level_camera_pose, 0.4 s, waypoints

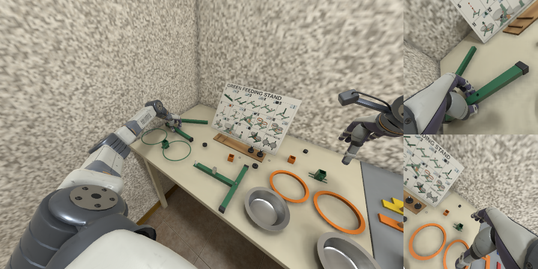R 430 295 298, 0 100 0, 59 0 80, 96, tips 15 -12 123, 21 106 124, 4 106 125, -13 107 122, -28 104 102. L -165 545 723, 1 100 0, -68 0 -73, 18, tips 15 -29 125, 24 -62 126, 6 -62 126, -10 -40 66, -21 -39 59. Base. Head 36 39. Camera 1413, 0 63 78, 100 0 0
R607574324500600500559500580096t500500500i500500500m500500500r500500500l500500500 L459636431501600500432500427018t500500500i500500500m500500500r500500500l500500500 B500500500 E500500

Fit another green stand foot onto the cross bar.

L459636431501600500432500427000t503475491i498510496m500512494r500500497l500500498
